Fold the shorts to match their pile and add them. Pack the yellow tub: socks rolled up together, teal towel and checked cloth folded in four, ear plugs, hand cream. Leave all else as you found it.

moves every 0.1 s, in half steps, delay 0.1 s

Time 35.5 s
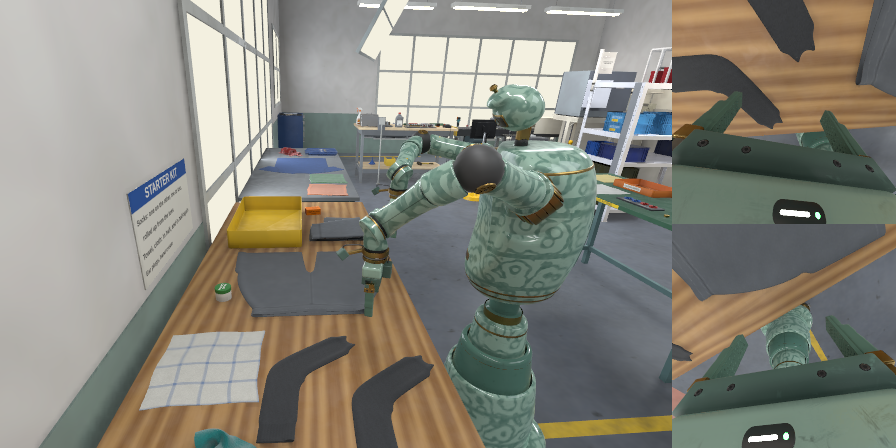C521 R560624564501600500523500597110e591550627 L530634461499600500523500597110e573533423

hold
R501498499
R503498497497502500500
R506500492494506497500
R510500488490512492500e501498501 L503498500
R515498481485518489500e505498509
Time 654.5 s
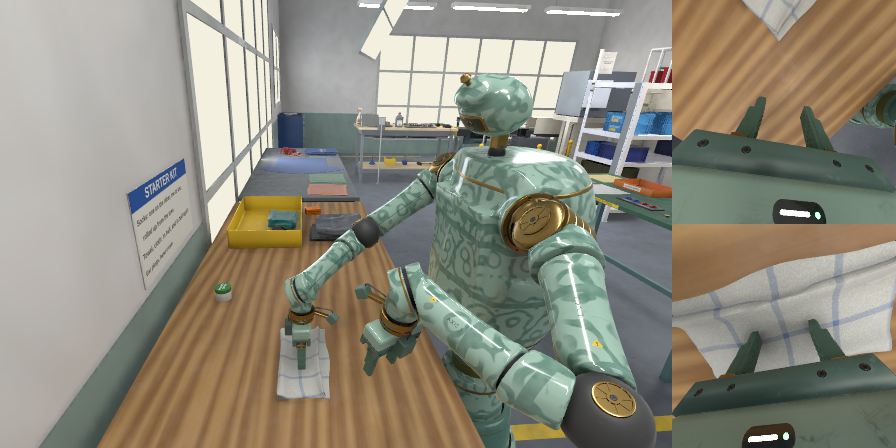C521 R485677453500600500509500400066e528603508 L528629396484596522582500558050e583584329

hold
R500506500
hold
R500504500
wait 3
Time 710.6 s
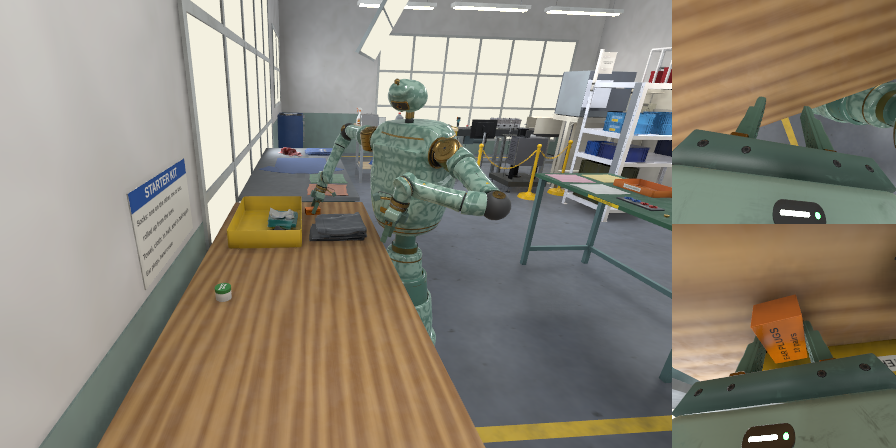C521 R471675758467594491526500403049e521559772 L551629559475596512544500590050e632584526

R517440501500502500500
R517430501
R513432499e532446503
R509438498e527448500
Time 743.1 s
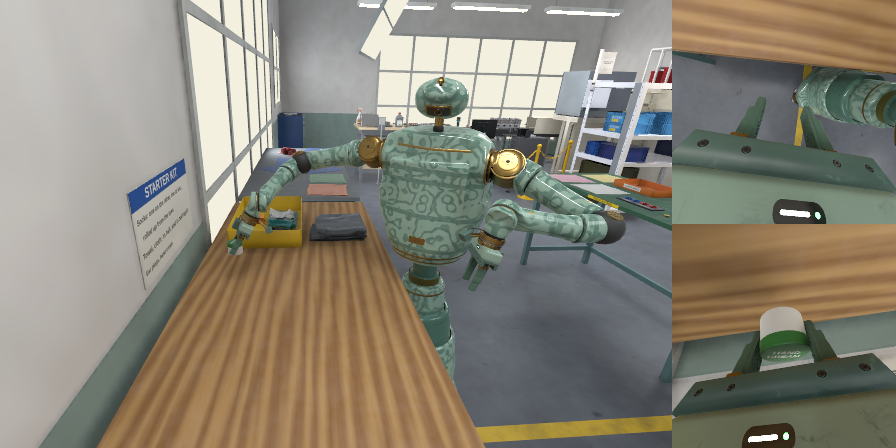C521 R407650568451586489522500402054e469574631 L602629479473596501503500600050e689584482

R499490552500508500500
R499490552500508500500
R500490554500508497500
R500490554500508497500
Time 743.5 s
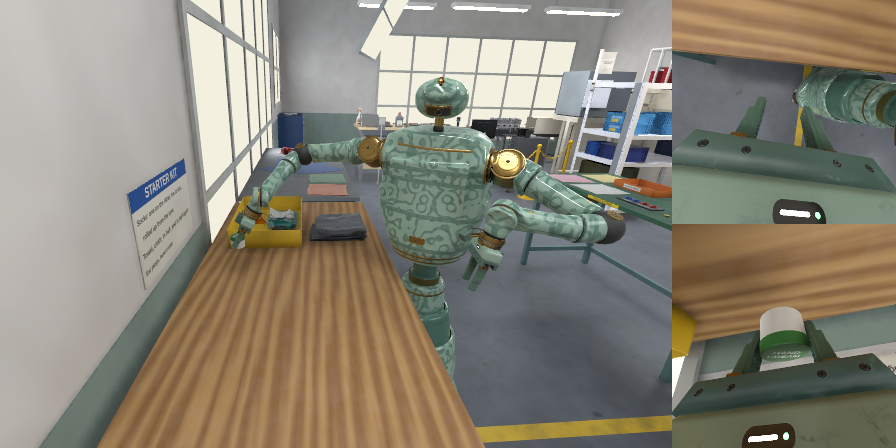C521 R406648579450586492515500401054e470566637 L602629479473596501503500600050e689584482

R500492554500510500500
R499492555500510500500
R499494555500508500500
R499494555500508500500
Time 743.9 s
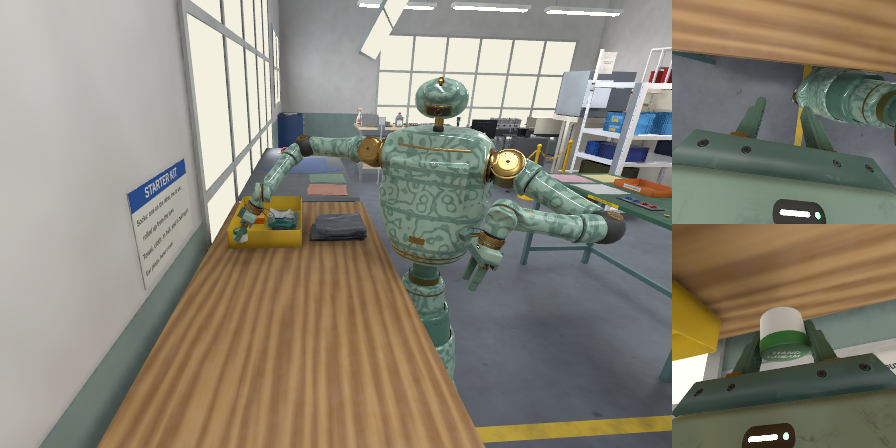C521 R406646591450587495508499400054e471558641 L602629479473596501503500600050e689584482

R499494555501510499500
R499494552501510499500
R500496533
hold
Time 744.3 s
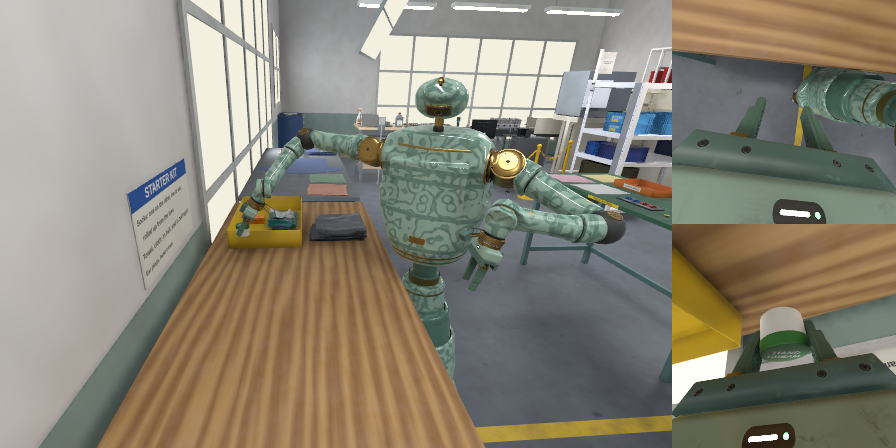C521 R406645603450587499501500400054e473551643 L602629479473596501503500600050e689584482

hold
hold
hold
hold
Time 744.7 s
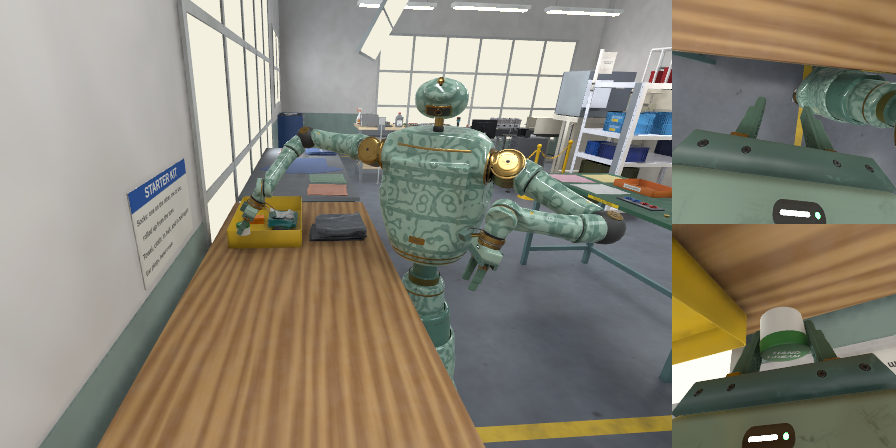C521 R406645604450587499501500400054e473551643 L602629479473596501503500600050e689584482

R501500499
hold
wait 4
Re495486488
hold
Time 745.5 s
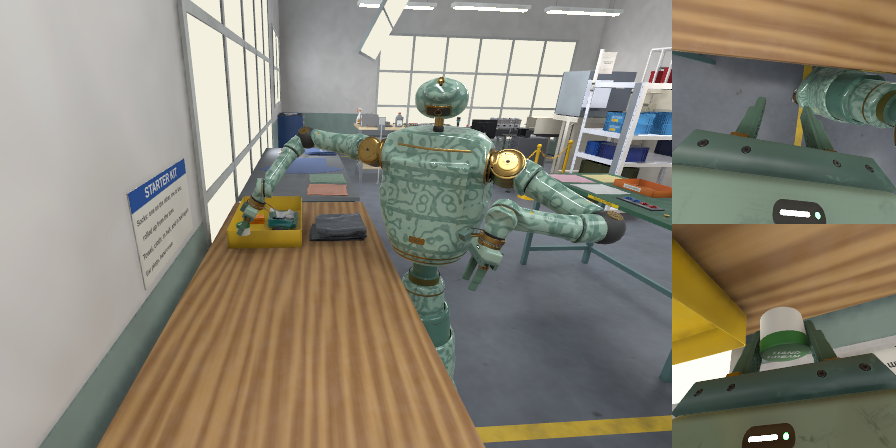C521 R406645604450587499501500400054e473551643 L602629479473596501503500600050e689584482

Re495480486
Re491478478
Re492480480
Re493478477
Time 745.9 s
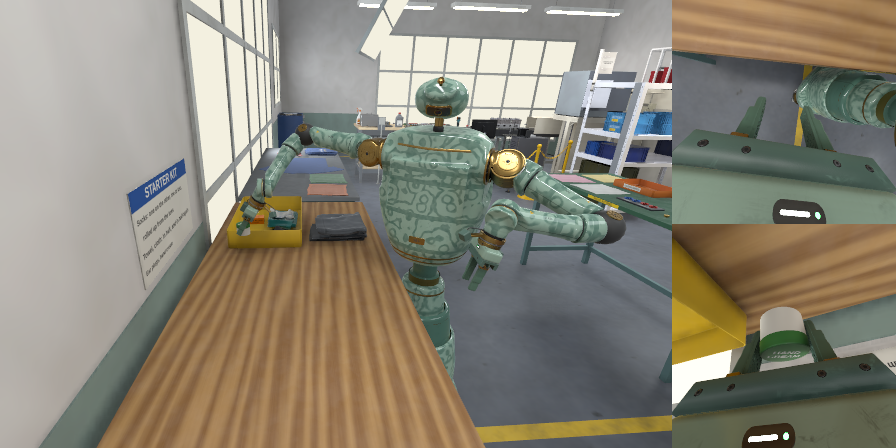C521 R406645604450587500501500400054e471547640 L602629479473596501503500600050e689584482

Re491476473
R501500499e490476468
Re489474461
R502498509500502500500e493476469
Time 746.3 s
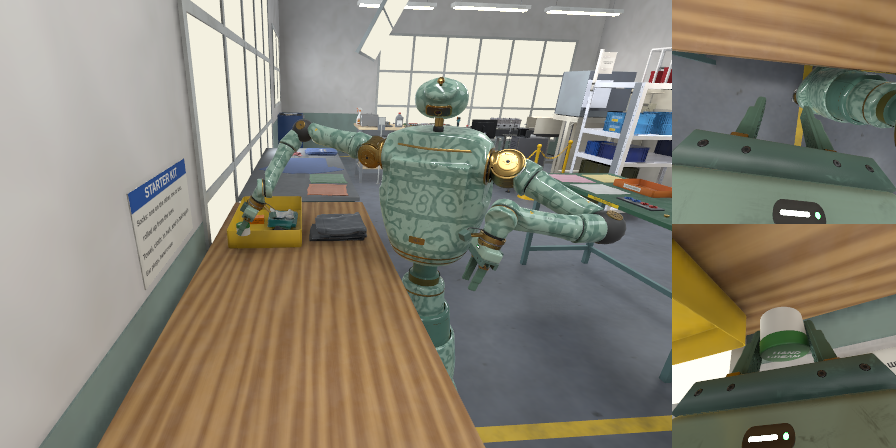C521 R406645604450587500501500400054e470542634 L602629479473596501503500600050e689584482

R500496530500506500500e501478486
R499494550500508500500
R497496557500508500500
R497498557500508500500
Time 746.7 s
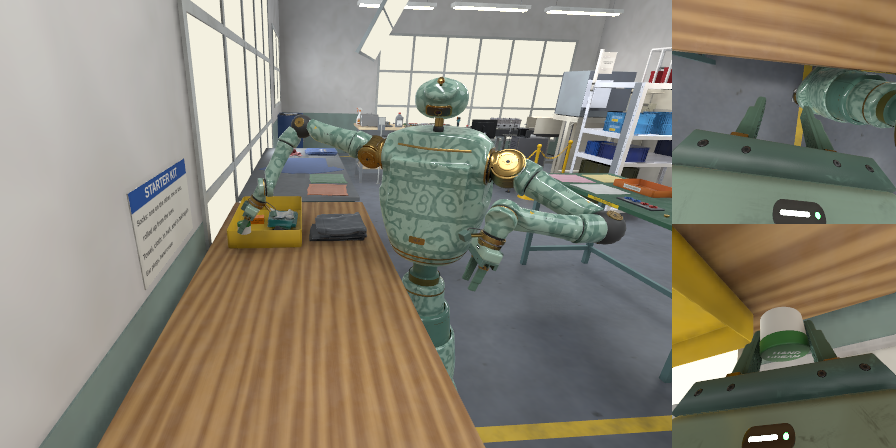C521 R405644610450587501497500400054e469537630 L602629479473596501503500600050e689584482

R499500555500508500500
R499500555500508500500
R500500557500508500500
R499498558501506501500
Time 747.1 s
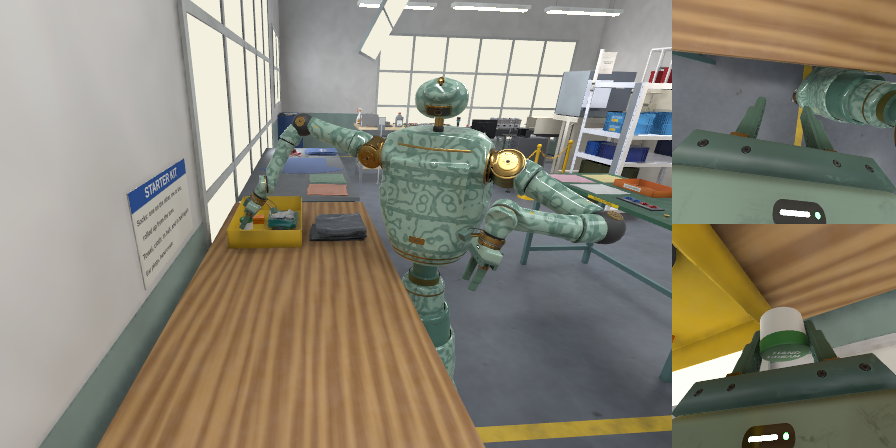C521 R405644622450587504491499400054e470536632 L602629479473596501503500600050e689584482

R499500555501506501500
R499502555500506500500
R499500555501506499500
R500500554501508499500
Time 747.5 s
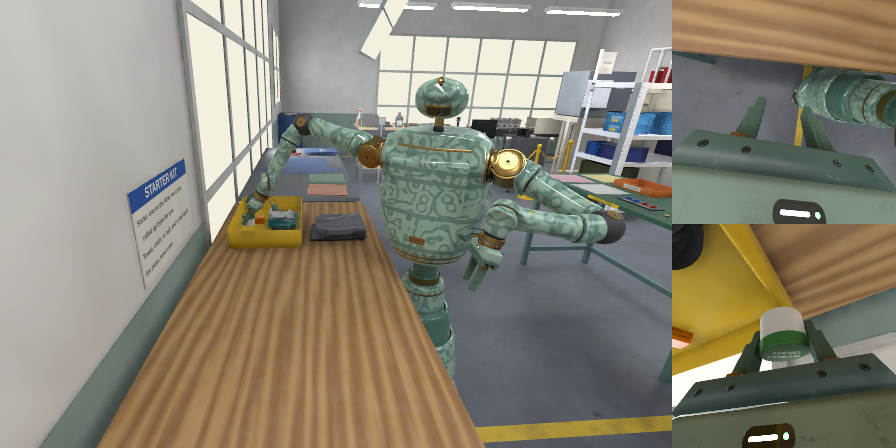C521 R404645634450586506487499401054e472536635 L602629479473596501503500600050e689584482

R500500554500508500500
R499500552500506500500
R498500551500506500500
R498502548501506501500
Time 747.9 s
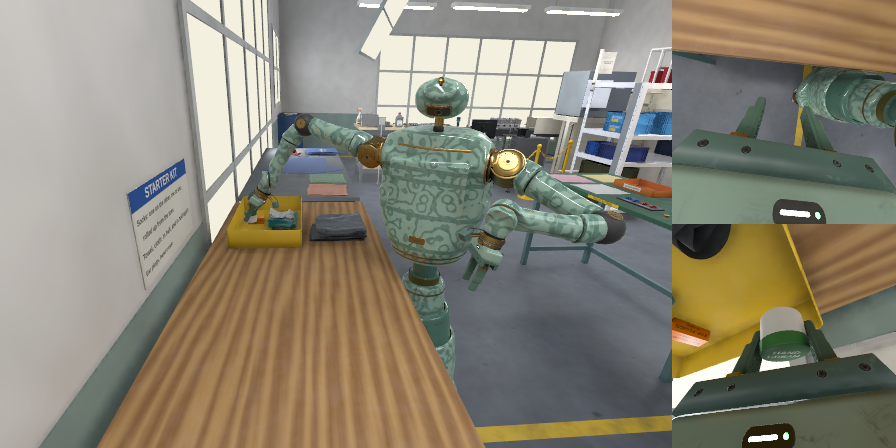C521 R404645645451587509482500402054e472537636 L602629479473596501503500600050e689584482

R498502545501506501500
R497500544500506500500
R498500542500506500500
R498502540500506500500
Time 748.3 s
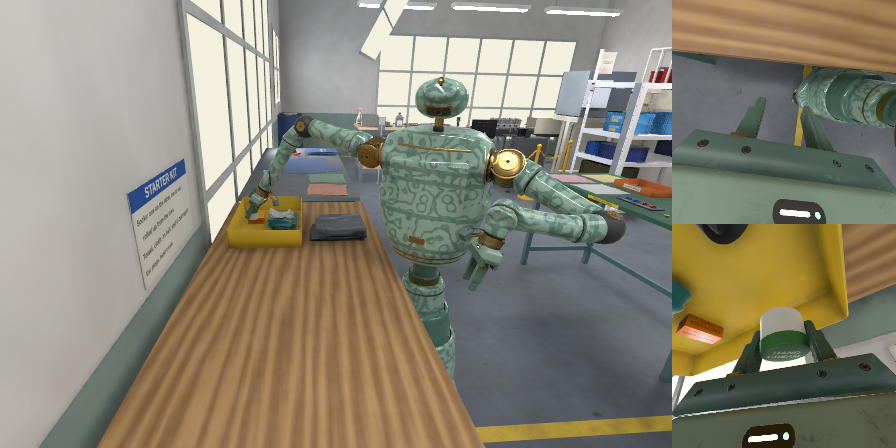C521 R404645656451586511477500403054e472539637 L602629479473596501503500600050e689584482

R498506540500506500500
R495510539500506500500
R494518538
R493524536501504501500
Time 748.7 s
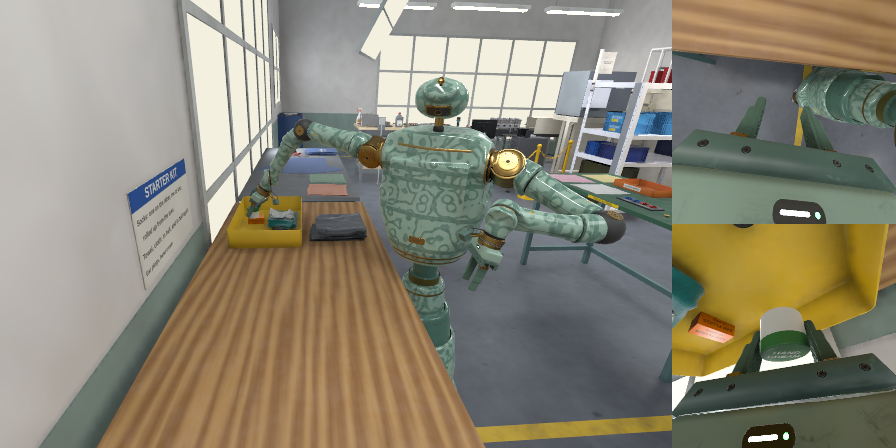C521 R403647664452587513473499404054e471543637 L602629479473596501503500600050e689584482

R494530535501504501500
R494534532500504500500
R495536527500504500500
R496536520500504500500
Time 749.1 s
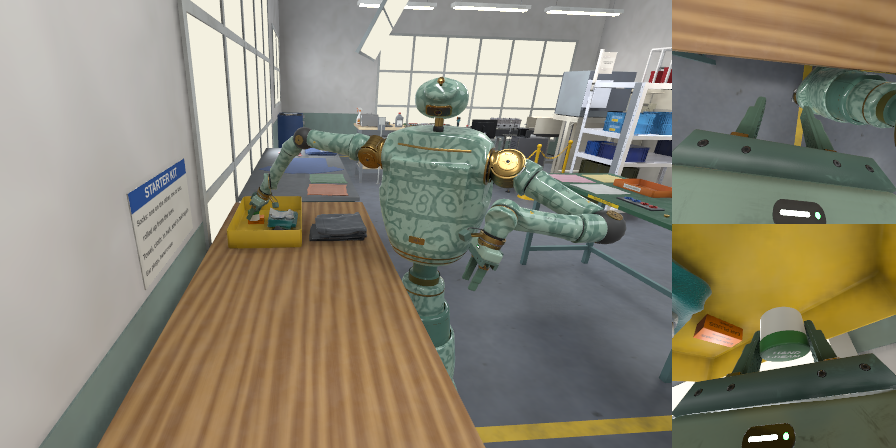C521 R402653672452587514470500404054e470552639 L602629479473596501503500600050e689584482

R498536513500504500500
R500536508
R500532508
R497532508
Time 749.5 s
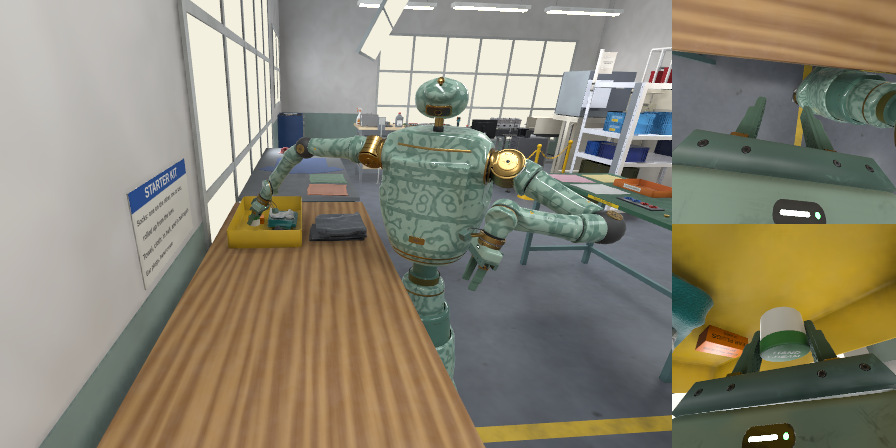C521 R401662675453587516468500405054e472562642 L602629479473596501503500600050e689584482

R497536506
R499538501501500501500
R500522500
R500506497
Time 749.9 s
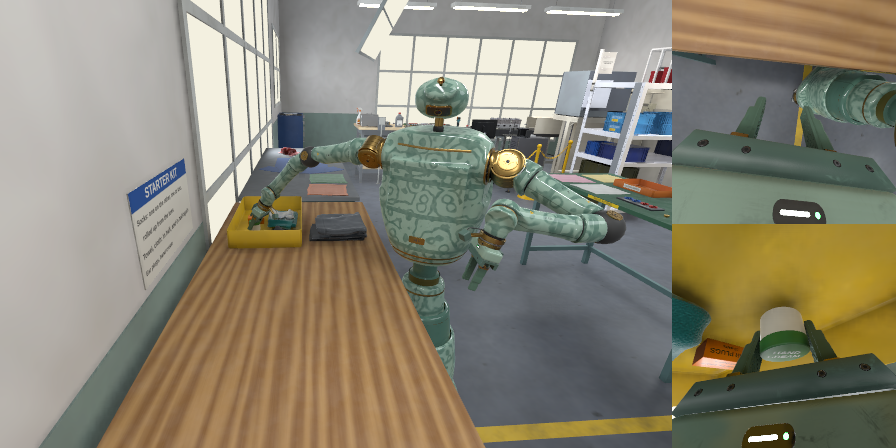C521 R401670676452587516468499405054e477573647 L602629479473596501503500600050e689584482

R500498500
hold
hold
hold
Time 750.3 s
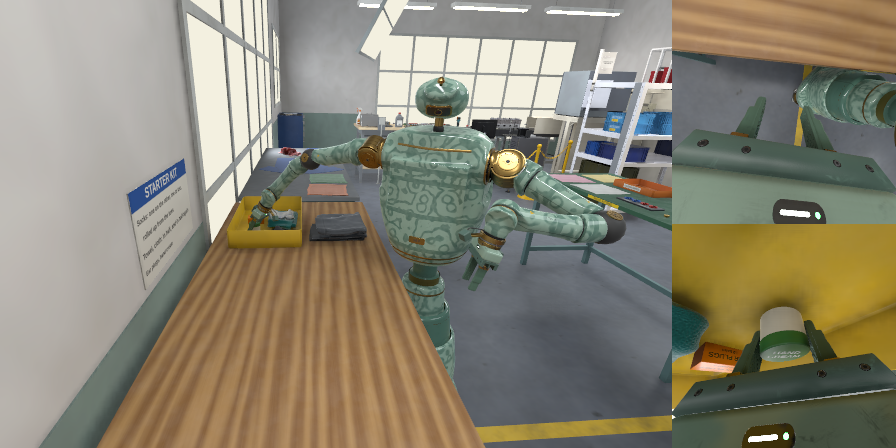C521 R401671676452586516468500405054e477574646 L602629479473596501503500600050e689584482

R501504499
R501508499
R500510500
R501510501499502499500
R501510501
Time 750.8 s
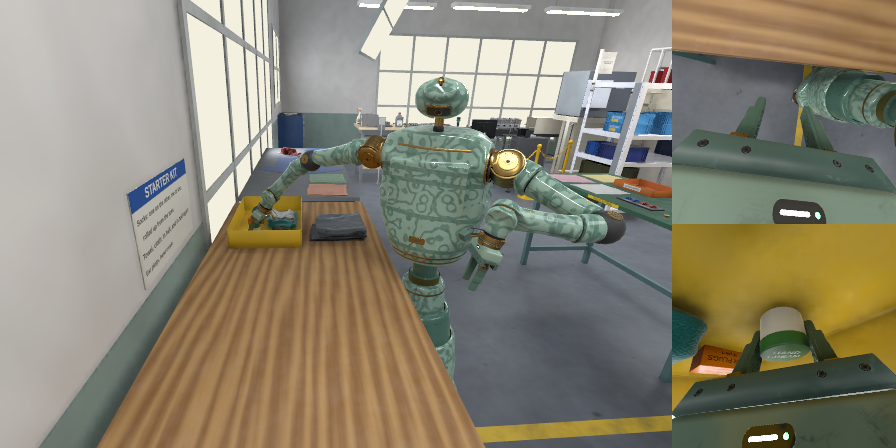C521 R401672676452586516468500405054e477577646 L602629479473596501503500600050e689584482

R501510501500500500500
R501510501
R501498499
hold
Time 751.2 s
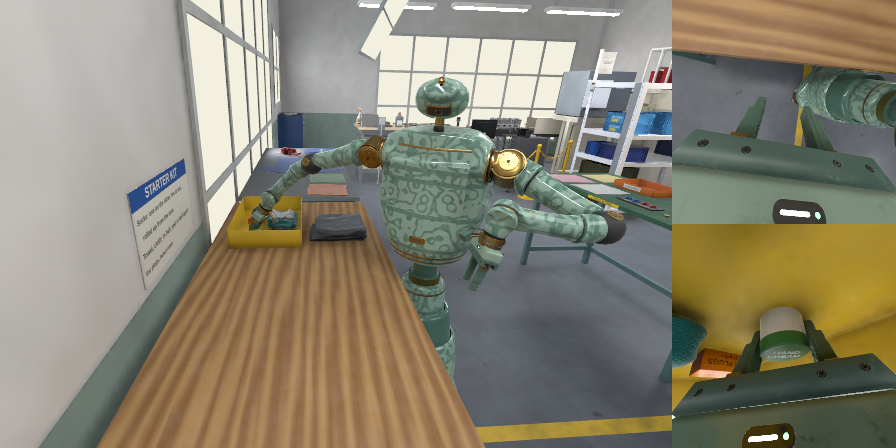C521 R401673676452586516468500405054e478580646 L602629479473596501503500600050e689584482

hold
hold
hold
hold
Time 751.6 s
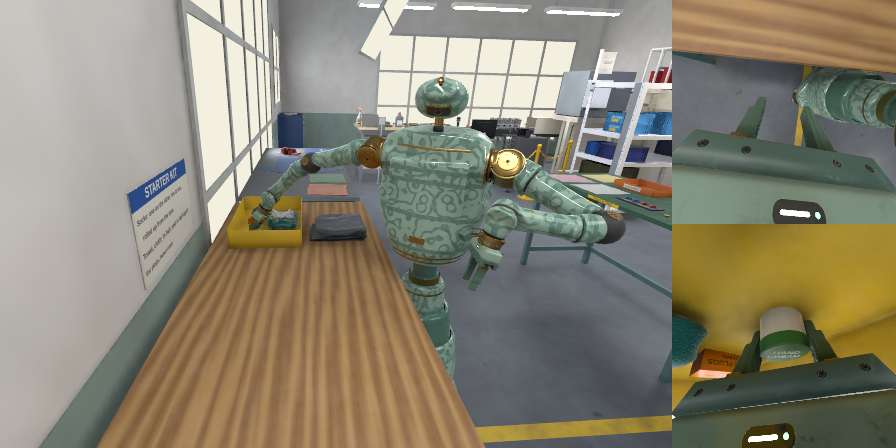C521 R401673676453587516468500405054e478578646 L602629479473596501503500600050e689584482

R500500500500500500514
R500498500500500500511
hold
hold
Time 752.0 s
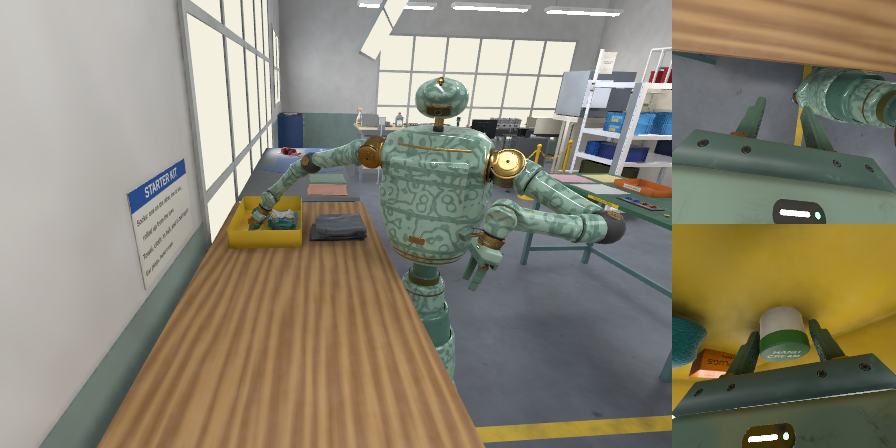C521 R401673676453587516468500405066e478578646 L602629479473596501503500600050e689584482

R500500500500500500514
hold
hold
hold
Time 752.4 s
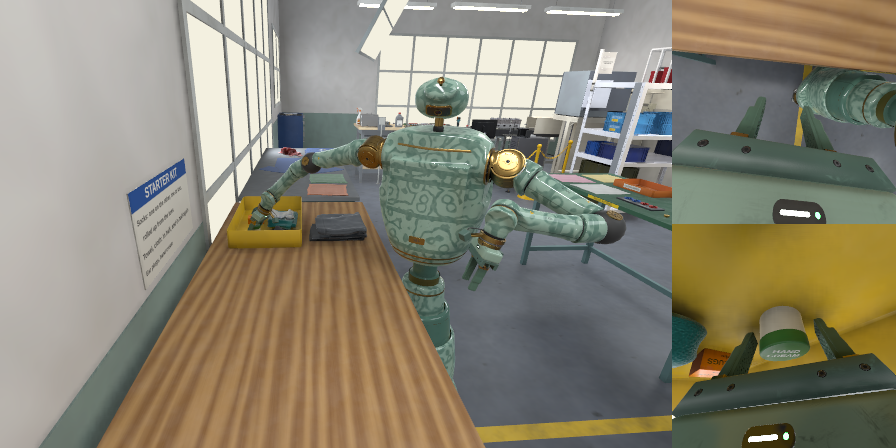C521 R401673676453587516468500405079e478578646 L602629479473596501503500600050e689584482

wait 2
R510480496
R519464494500500500504
R517472492
R509492495500500500497
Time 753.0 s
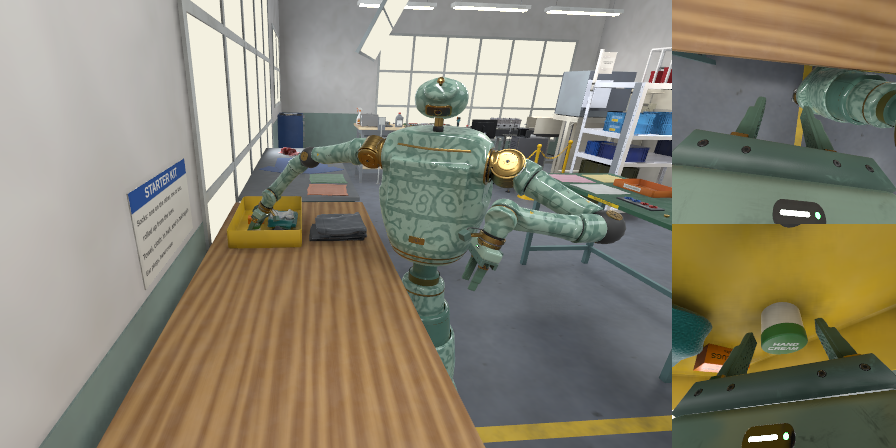C521 R403669676452586516467500405083e476570646 L602629479473596501503500600050e689584482

hold
Re499498493
hold
hold
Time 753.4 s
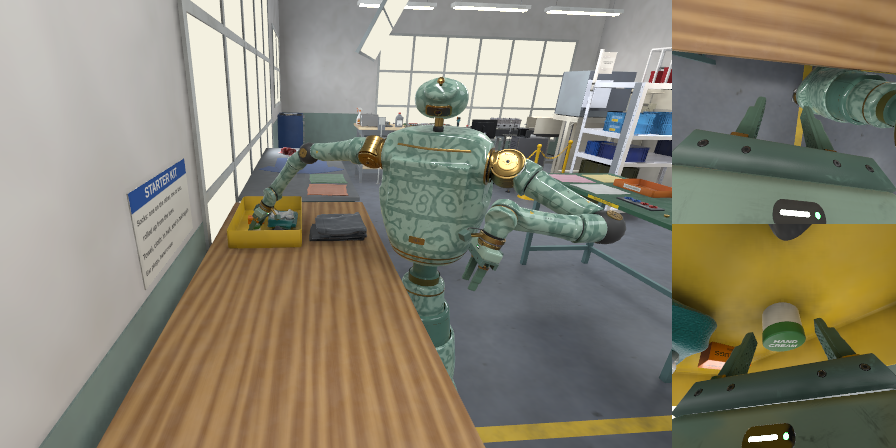C521 R404669675452587516467500405080e475568646 L602629479473596501503500600050e689584482

R501498501
Re500500497
R504488499500500500505
R513470491e489454491 Le501500499
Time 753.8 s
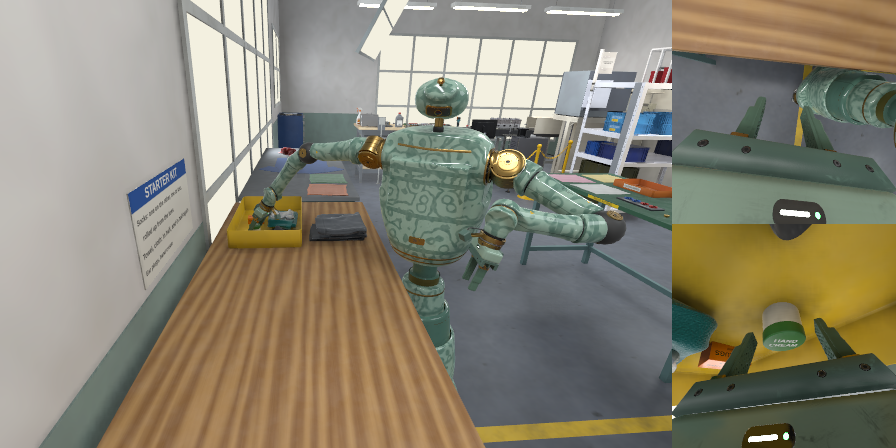C521 R404668675453587516468500405080e475568645 L602629479473596501503500600050e689584482

R523458490500498500500
R531444496
R542440505500500497500
R545442502500498494500
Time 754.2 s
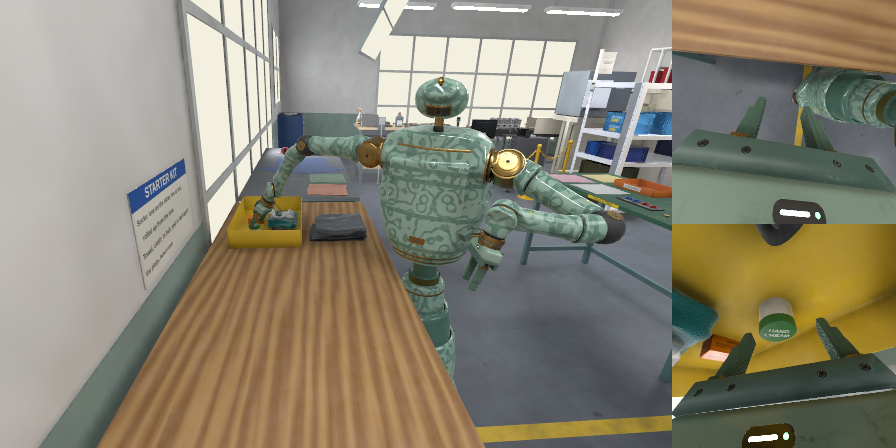C521 R406661672452586515469500405085e473557644 L602629479473596501503500600050e689584482

R538446495499494493506e514426501
R534446490497492494500e509432492
R534444490496492493508e510432488
R534442490498492491500e512434484
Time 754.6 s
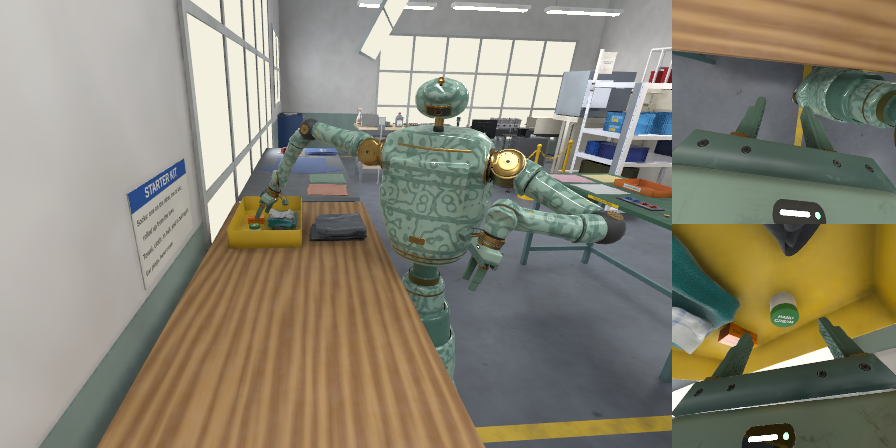C521 R415649672455588514471500404091e477541646 L602629479473596501503500600050e689584482

R539444489498492491504e511436479
R539444489498492491500e514438477
R540446490499492493500e515442478
R541450492499490493500
